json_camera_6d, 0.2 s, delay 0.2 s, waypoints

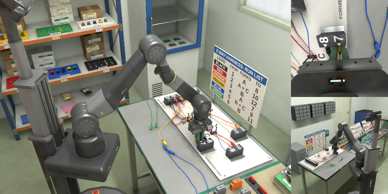R 278 225 1431, 6 85 53, -92 25 -30, 13. Base. Camera 1054, -4 -82 -56
{"arm": {"position": [0.278, 0.225, 1.431], "rotation": [0.387, 0.466, -0.796, -0.920, 0.248, -0.302], "gripper": 0.013}, "base": [0.000, 0.000, 0.000]}

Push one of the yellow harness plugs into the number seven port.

{"arm": {"position": [0.278, 0.223, 1.433], "rotation": [0.386, 0.460, -0.800, -0.921, 0.247, -0.302], "gripper": 0.000}, "base": [0.000, 0.000, -0.001]}
